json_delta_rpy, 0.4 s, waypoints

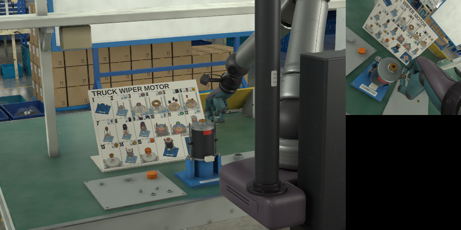R 561 -29 178, 1 -1 -100, 100 8 0, 5, tips 18 32 106, 18 62 108, 6 43 74, -10 39 64, -21 39 58. Base. Camera -1074 771 662, 90 -36 -24, -38 -93 -3

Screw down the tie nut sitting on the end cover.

{"arm": {"position": {"x": 2.5, "y": -1.2, "z": 2.3}, "rotation": {"roll": 0.5, "pitch": -0.8, "yaw": 39.8}, "grip": 0.06, "thumb": {"thumb_x": 0.1, "thumb_y": 0.0, "thumb_z": 0.0}, "index": {"index_x": -0.1, "index_y": -0.2, "index_z": 0.0}, "middle": {"middle_x": -0.1, "middle_y": 0.2, "middle_z": 0.4}, "ring": {"ring_x": 0.0, "ring_y": 1.0, "ring_z": 1.6}, "little": {"little_x": -0.1, "little_y": -0.1, "little_z": 1.4}}, "base": {"forward": 0.0, "left": -0.2, "turn_left": 0.0}}
